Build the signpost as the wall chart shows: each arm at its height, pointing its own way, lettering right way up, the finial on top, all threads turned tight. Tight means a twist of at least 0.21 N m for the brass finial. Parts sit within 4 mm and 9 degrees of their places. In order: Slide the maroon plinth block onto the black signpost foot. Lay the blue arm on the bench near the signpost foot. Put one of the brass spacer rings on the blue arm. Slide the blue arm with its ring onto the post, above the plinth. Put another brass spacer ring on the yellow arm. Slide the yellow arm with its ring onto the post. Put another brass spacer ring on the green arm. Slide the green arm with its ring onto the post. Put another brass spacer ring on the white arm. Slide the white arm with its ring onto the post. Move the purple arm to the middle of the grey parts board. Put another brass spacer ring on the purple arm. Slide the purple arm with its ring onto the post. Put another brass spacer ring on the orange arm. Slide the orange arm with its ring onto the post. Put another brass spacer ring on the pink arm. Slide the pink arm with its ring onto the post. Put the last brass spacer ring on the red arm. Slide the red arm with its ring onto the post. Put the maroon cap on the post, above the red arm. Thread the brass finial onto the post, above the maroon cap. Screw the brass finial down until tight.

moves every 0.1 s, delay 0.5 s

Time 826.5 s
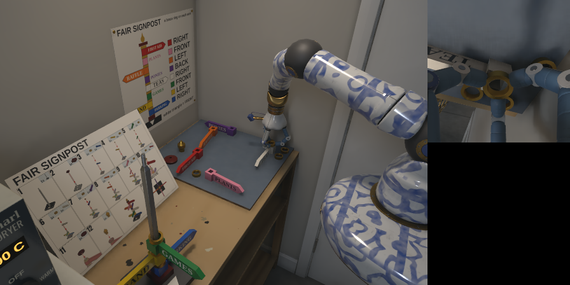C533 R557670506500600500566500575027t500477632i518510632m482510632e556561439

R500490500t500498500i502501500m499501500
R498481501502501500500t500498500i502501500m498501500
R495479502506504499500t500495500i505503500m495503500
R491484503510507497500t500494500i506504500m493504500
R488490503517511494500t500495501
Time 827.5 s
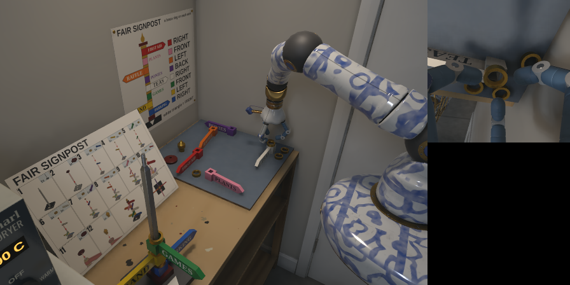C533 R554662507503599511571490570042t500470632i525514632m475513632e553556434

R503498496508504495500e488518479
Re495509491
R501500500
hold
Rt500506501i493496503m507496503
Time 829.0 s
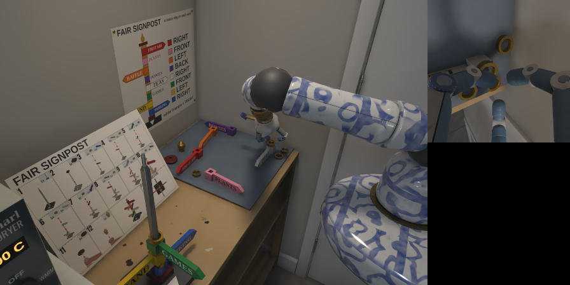C533 R555659506529582549580451535025t500494637i514508638m466520641e532568405

Rt500497505i500500503
Rt500495505i501501503m499501500
R499501501t500495505i501501502
R495506503
R491513505
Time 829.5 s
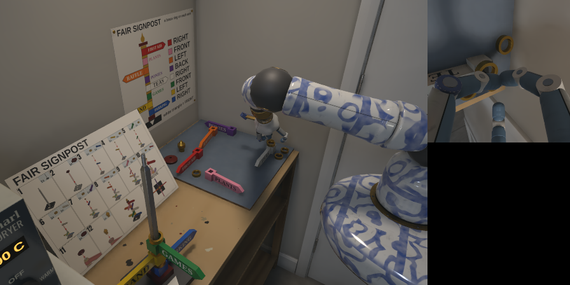C533 R555659506529582549580451535027t500495640i509505643m457525646e532568405

R493521504
R497526502
R501522500
R502515498
R502507498
hold
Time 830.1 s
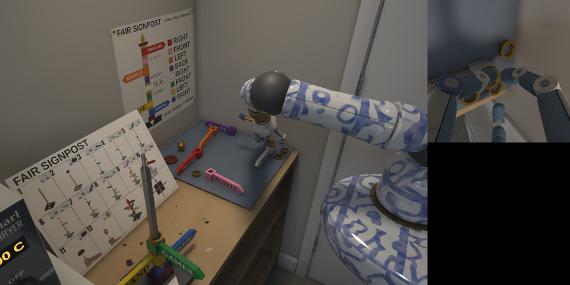C533 R553662507530582549580451535033t500489647i510506646m456525647e531571406

hold
hold
Rm514492500
hold
Rm513492500
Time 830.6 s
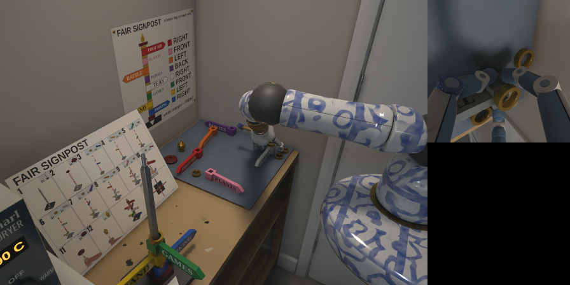C533 R553671507530582549580451535034t500489647i510506646m456525647e531577407

Rm510494500
Rm512493499
Ri499501501m513492499
Rt500500499m513492498
Rt500501498i497502500
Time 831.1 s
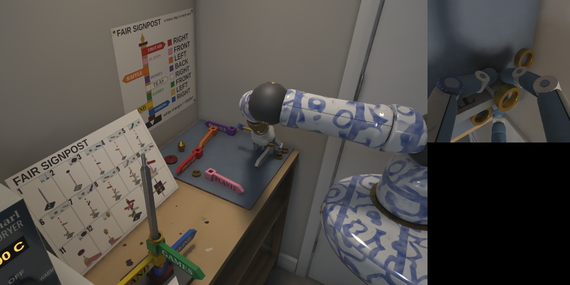C533 R553671507529582549580451535025t500489647i510506646m467519647e531577407

Ri496503500
Rt500503498i495504499
hold
hold
R500497501497500499500
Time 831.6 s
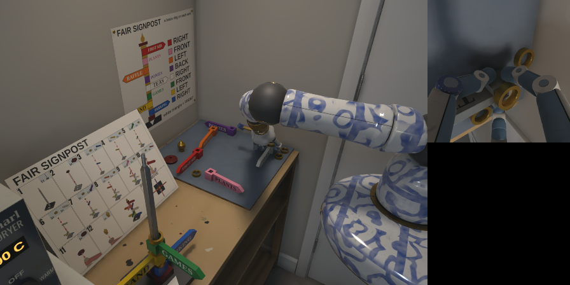C533 R553671507529582549580451535024t500487647i512505647m470518649e531577407

R500492501494500497500
R500484501495500498500
R499476500
R496467499500498500500
R490461497500494500500
R482462494500488500500
R473465491500482500500e501467481
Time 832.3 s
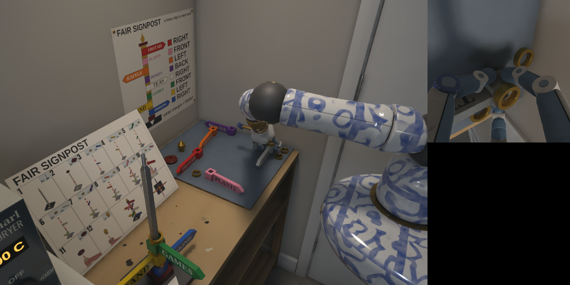C533 R553669507532584545578450537024t500487646i511506647m470517649e532576409

R462466485500476499500e503464477
R454466480500472499500
R450466475500469500500
R450466472500469500500
R451467468499469500500
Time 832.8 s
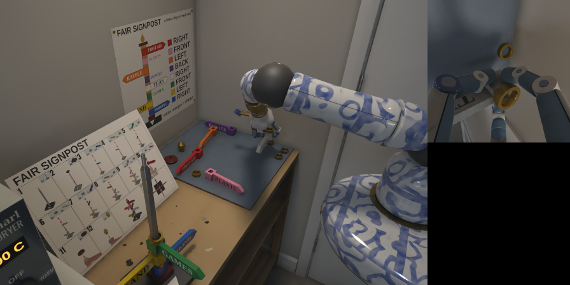C533 R548653505527584547575451545024t500487646i511506647m470517649e532563404

R451468465499469500500
R453469463499470500500
R454469461500470500500
R456470458500471500500
R458471456499471500500
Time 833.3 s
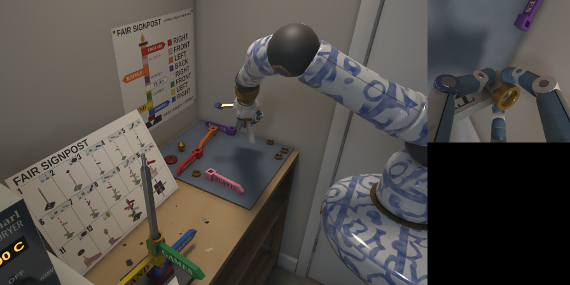C533 R524636494501584555543450575024t500487646i511506647m469517649e538541393

R461472453499470500500
R463472451499470501500
R465473449499471501500
R468474448499471500500
R471474445499471500500
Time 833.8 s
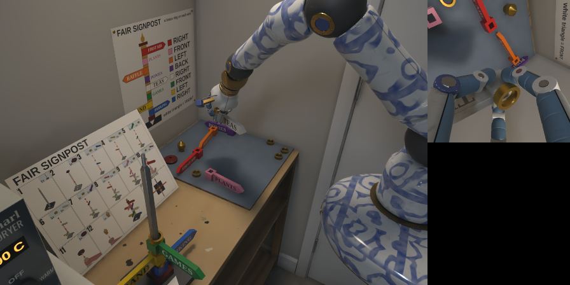C533 R499620474473584547497450587024t500487646i511506647m469517649e552522387

R473474444499471500500e514491498
R476474442499471500500e511493497
R479475440499470500500e509495498
R483475440499470500500
R486476440498470500500
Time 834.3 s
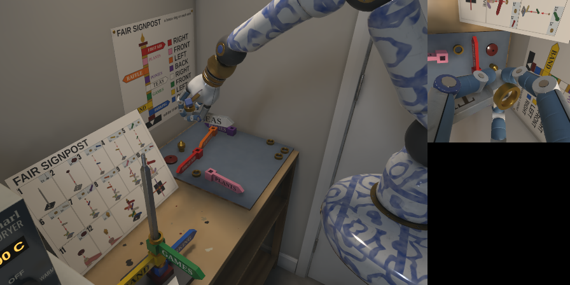C533 R480606447453584527453450573024t500487646i511506647m469517649e564512386

R489475439498469500500
R493475438499469500500
R497476438499468500500
R499477440499469499500
R502479447499472499500
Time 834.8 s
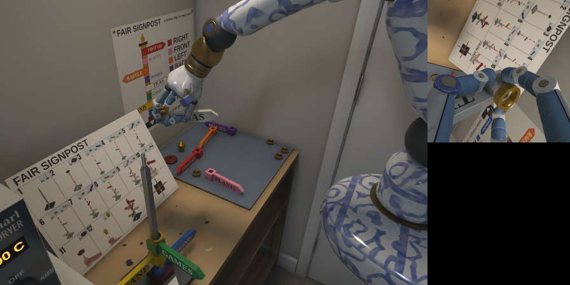C533 R468592415446584500423450539024t500487646i511506647m469517649e570508384

R504483456499477499500
R504488469499483500500
R503493480499489500500
R502496490499494499500
hold
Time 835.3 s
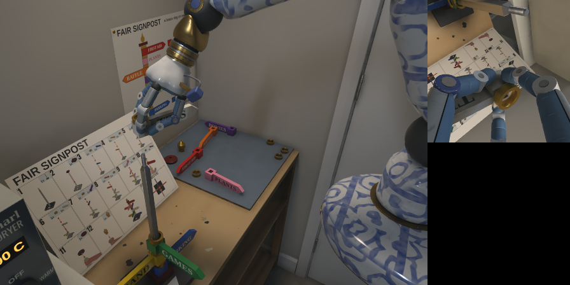C533 R466579382455584471414450492024t500487646i511506647m469517649e571507383

hold
hold
R506503495498502501500
R510506490497503501500
R510509491498503501500
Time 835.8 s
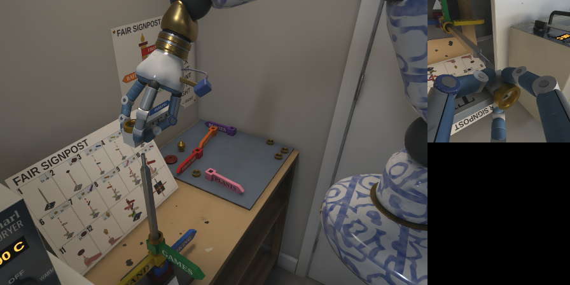C533 R468573367465584459419451468024t500487646i511506647m469517649e570508382

R505511496
R502515499
R500516500
R500518500
R500519500
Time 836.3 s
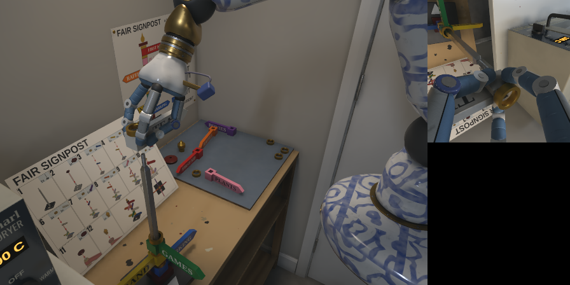C533 R470575365464583458418450471024t500487646i511506647m469517649e572507382

R500520500
R500520500
R500525501
R500531501e489506499
R500541501
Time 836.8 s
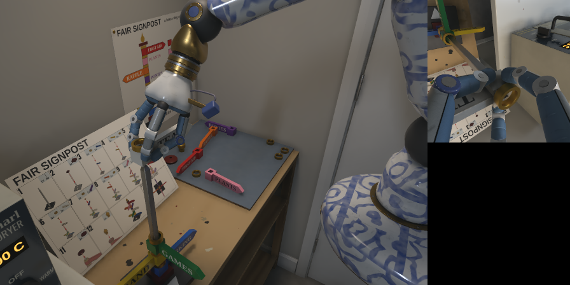C533 R471582363463583458418449473024t500487646i511506647m469517649e572507382

R499550500
R499556500
R500556501t500502501i499500499
R500554500t500503502
R500548500t500504501i497501498
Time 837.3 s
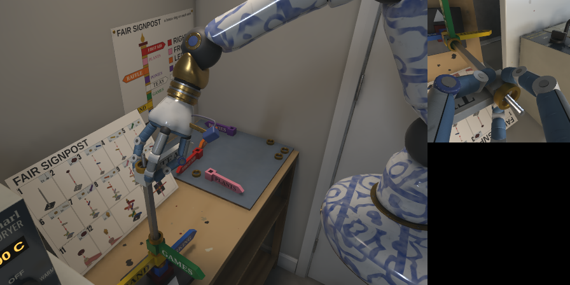C533 R471595363463583458418449473024t500487646i511506647m470517649e568509383

R500536500t500507499i496503497
R500524500t500508497i494504498
R500512500t500509494i493505498
R499504500
hold
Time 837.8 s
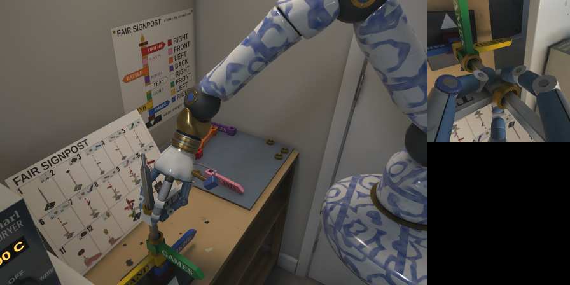C533 R471623363463583458418449473025t500486648i512505647m470516649e556518387

Rt500499500i499498501
Rm509494498
Ri499500500m503498499
R499500501t500501500i499502499m499501500
R499499502i500503499m499501500
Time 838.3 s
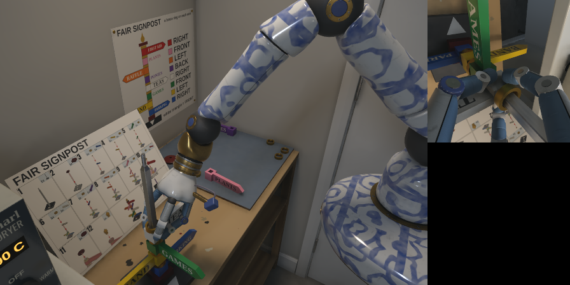C533 R471635363463583458418449472024t500489647i511507646m469518649e551524391

Rt500499500i501503499m498501500
Rt500498500i502503499m498502500
R499498504t500484502i504504495m493505500
R505492511t500471501i508506491m491505499
R512485520t500464498i513509488m492504498
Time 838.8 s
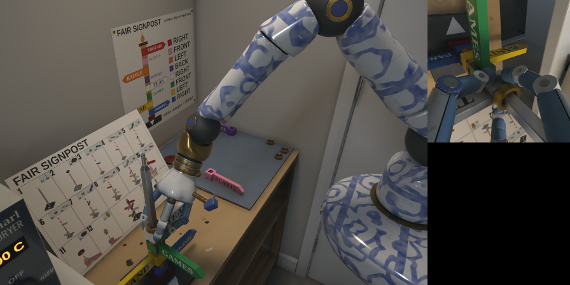C533 R471635363463583458418449473025t500487647i511505647m469518649e551524391

R522477532501500499500t500476498i514509485m496502498
R530474542502501499500t500492498i512507496m500500498e529477504
R534477550503502497500t500502500i511506509m502499499
R535482556505504496500t500504500i506503512m503499500
R535490560507505494500t500504500i505502510m503498499
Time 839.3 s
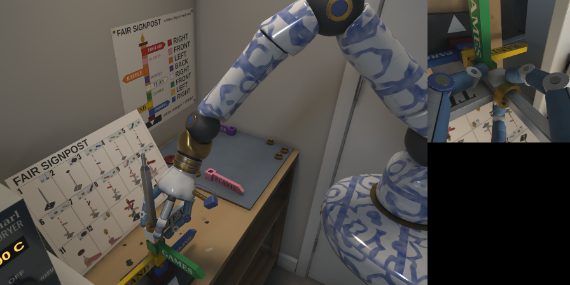C533 R472633366463583458418449473051t500465649i518510639m461523649e553521393

R535496561508506493500t500504500m504498497
R533502561509506492500t500504499i501500502
R533506562510507491500t500504497
R532508562510507491500t500503497
R532509562509507491500
